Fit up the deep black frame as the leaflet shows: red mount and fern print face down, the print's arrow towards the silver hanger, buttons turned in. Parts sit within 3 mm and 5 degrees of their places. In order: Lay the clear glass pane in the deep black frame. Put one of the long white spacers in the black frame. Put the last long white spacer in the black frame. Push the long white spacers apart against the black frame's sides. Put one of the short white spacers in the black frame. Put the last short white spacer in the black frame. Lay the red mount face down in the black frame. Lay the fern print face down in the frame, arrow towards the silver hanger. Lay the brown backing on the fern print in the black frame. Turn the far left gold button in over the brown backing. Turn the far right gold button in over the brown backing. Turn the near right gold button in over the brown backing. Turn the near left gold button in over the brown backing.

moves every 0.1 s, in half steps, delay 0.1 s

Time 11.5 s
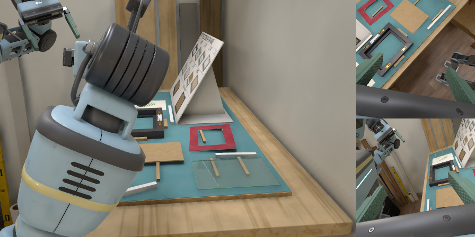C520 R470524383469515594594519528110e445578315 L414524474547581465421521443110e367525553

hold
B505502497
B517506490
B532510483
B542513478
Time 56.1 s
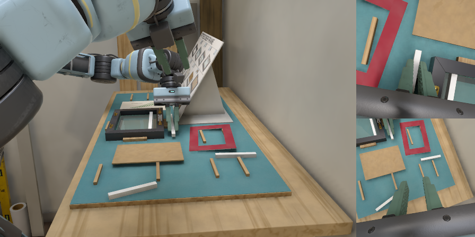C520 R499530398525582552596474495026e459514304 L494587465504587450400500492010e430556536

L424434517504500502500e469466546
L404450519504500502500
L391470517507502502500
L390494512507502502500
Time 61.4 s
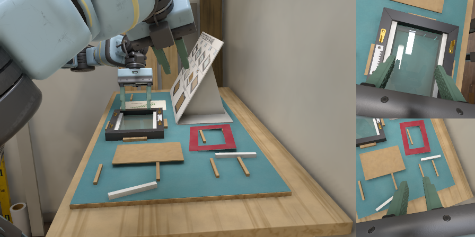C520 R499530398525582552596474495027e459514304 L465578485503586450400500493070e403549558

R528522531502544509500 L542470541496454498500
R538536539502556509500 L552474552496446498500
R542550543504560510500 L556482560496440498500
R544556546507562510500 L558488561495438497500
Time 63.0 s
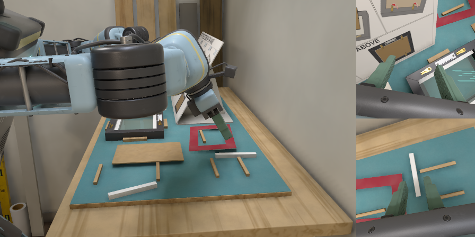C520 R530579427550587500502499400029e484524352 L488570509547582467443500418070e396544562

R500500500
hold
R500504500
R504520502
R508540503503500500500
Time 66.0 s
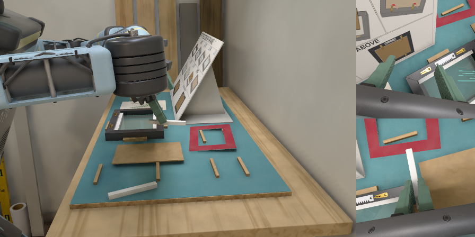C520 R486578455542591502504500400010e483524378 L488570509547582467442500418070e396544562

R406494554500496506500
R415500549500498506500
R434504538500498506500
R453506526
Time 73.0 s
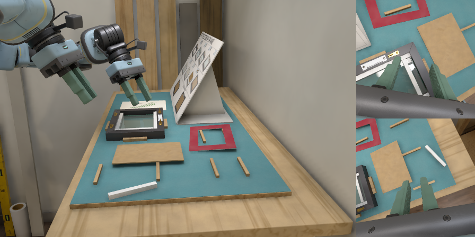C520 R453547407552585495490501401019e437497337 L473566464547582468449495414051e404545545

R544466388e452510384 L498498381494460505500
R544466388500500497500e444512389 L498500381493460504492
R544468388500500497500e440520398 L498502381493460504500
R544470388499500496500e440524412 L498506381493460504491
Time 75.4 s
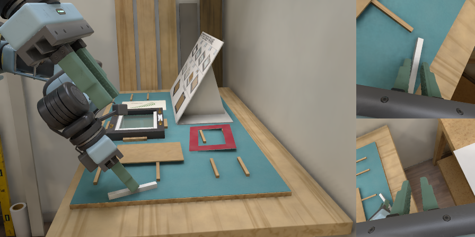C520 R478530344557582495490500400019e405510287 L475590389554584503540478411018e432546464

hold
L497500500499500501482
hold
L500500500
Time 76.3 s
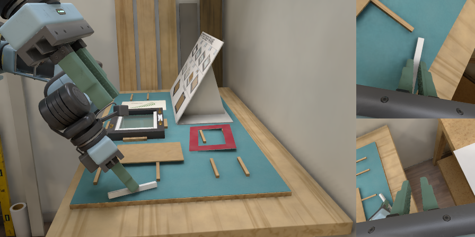C520 R478530344557582495490500400019e405510287 L475590390553585503540478411010e432546464

L493468585504508504500
L489470604507510507500
L487474617507510507500
L486476620507510507500
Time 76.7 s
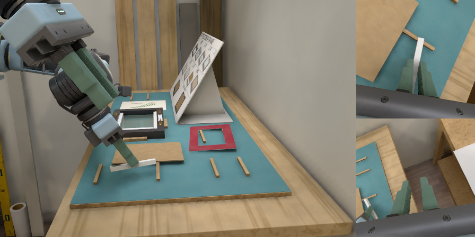C520 R478530344557582495490500400019e405510287 L473583408551586502534482408010e435543481

L486482622507510507500
L486484622507510507500e472480619
L486486622507510507500
L486488622505510506500
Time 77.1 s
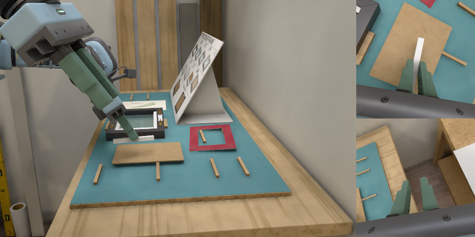C520 R478529344557582495490500400019e405510287 L470579435548588502528488405010e431540506

L486492622505510506500
L486492622505512506500
L486492622507512507500
L486494622505510506500
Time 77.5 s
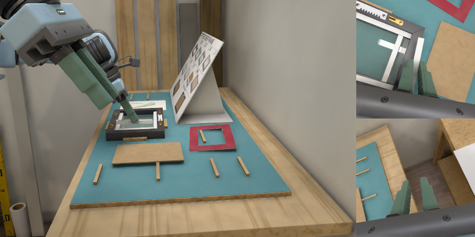C520 R478530344557582495490500400019e405509287 L467577461544590502520492402010e419538530

L488496621505510506500e416484583
L488498621504512507500e412482576
L488498615504510507500e416486562
L487504606505510506500
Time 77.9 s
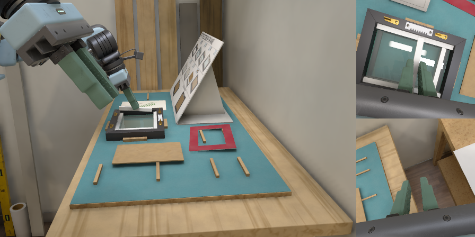C520 R478530344557582495490500400019e405509287 L465576487540592502512497401010e402535548

L490504579504508504500
L493508552504506504500
L499504525
L500502508
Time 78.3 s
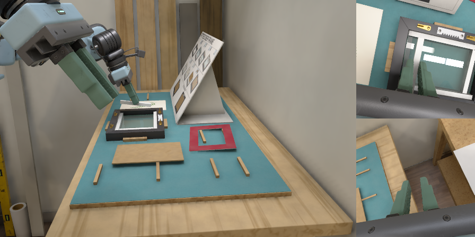C520 R478530344557582495490500400019e405509287 L463577502537593502506500400010e389534556

hold
L500500500
hold
L504504499
L506512497500498500500
L504526499
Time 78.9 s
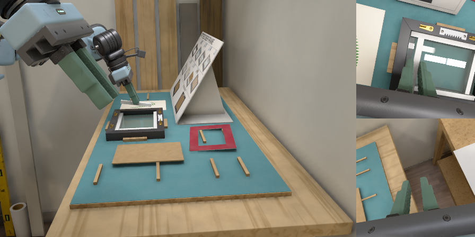C520 R478530344557582495490500400019e405509287 L464578503537593503507500400010e388534556

L501534501
L504530502
L508520500499500499500
L508512500500500494500
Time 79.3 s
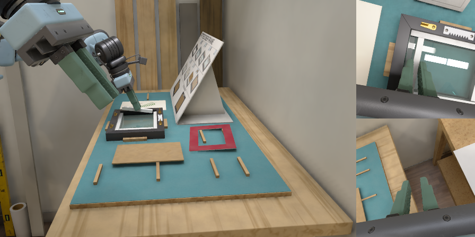C520 R478530344557582495490500400019e405509287 L464584503537593503507500400010e389537556

L504510502502500490500
L503510500502500487500
L503512500499500487500
L503512500499500487500
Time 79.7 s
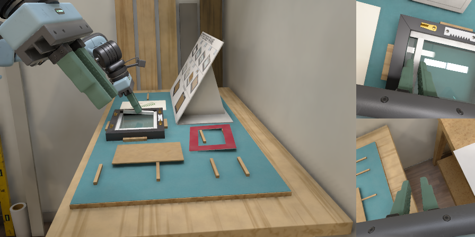C520 R477529344557582495490500400019e405509287 L465586503543590504508500400010e387538556

L501512501501500489510
L503506500502500493509
L501502499500500497500
hold
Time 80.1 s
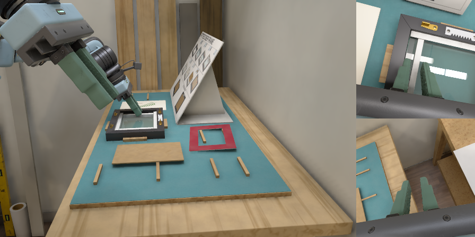C520 R478530344557582495490500400019e405509287 L465588503549587504508500400019e385539557

hold
hold
hold
L501488489500500500506
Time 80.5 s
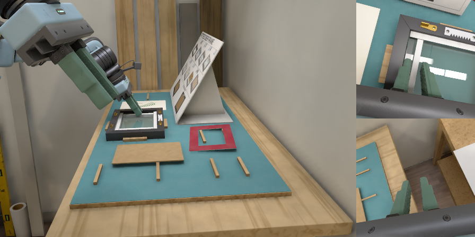C520 R478530344557582495490500400019e405509287 L465588503550587504508500400019e385539557

L501476475500500500526
L504480453e539496481
L503492438500500500521e550502474
L504502435e551504473
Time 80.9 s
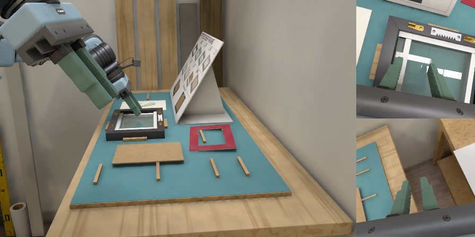C520 R478530344557582495490500400019e405509287 L466584496550587504508500400052e389539555

L504506445e544506474
L503516468e526512482
L501522486500498500540
L500518497500500500540
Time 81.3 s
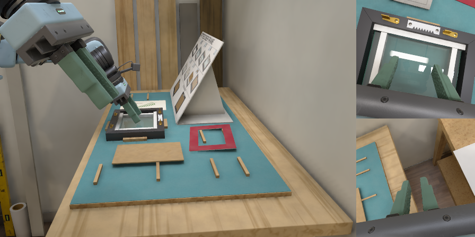C520 R478530344557582495490500400019e405509287 L466586486550587504508500400067e398540550

L500506500500500500534
hold
hold
hold
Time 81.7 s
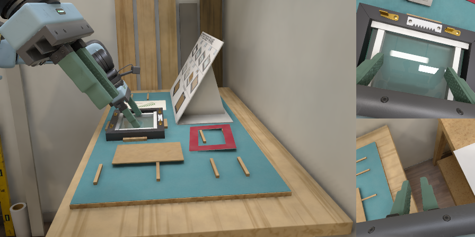C520 R478530344557582495490500400019e405509287 L466588486550587504508500400108e398541550

hold
L498500507
L499500514
L498500518
L498500518
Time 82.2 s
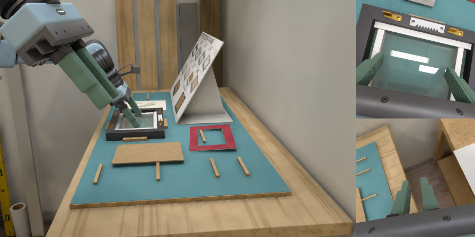C520 R478530344557582495490500400019e405509287 L466588488550587504508500400108e397541550

L499500511
L501500501
L502500490
L502500482
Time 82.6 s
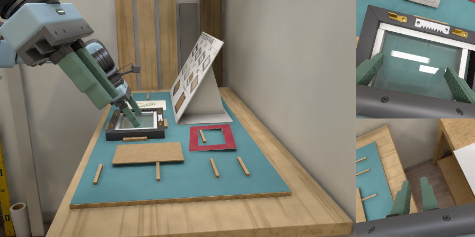C520 R478530344557582495490500400019e405510287 L466588489550587504508500400108e395541552

L503500476
L501500475
L501500475
L503500479
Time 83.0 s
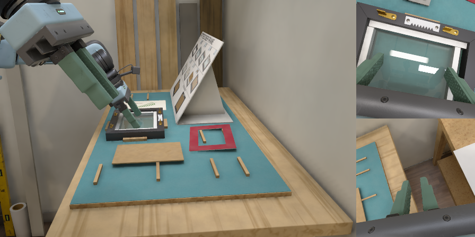C520 R478530344557582495490500400019e405509287 L466588484550587504508500400108e399542549

L502500487
L500498497
L500490506
L498478513500500500489
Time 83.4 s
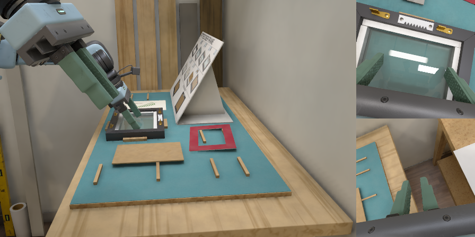C520 R478530344557582495490500400019e405509287 L466588482550587504508500400108e401542547

L498464515
L498454513500500500482
L501456510e495474507
L501466507
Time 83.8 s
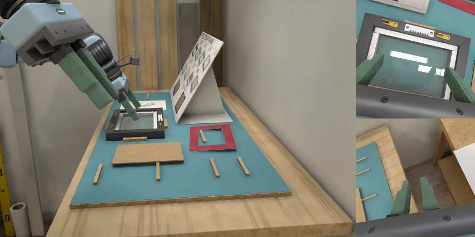C520 R478530344557582495490500400019e405509287 L466580485550587504508500400101e399539549

L501482504
hold
L500500500
hold
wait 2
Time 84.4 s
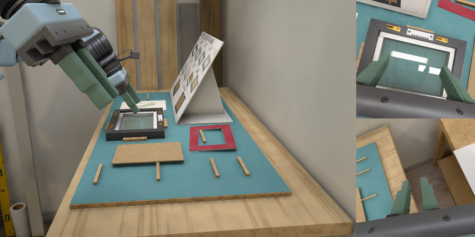C520 R478530344557582495490500400019e405509287 L466576486550587504508500400090e399536550

R514502528
R527508557500500500505
R538520584
R544530600499498501508
R548538607
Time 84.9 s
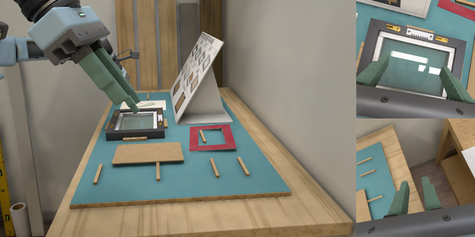C520 R483531354557582495490500400024e413507293 L466576486550587504508500400090e399536550

R548542607500498500500e568492582
R547544606
R547544606501498499507
R547548606
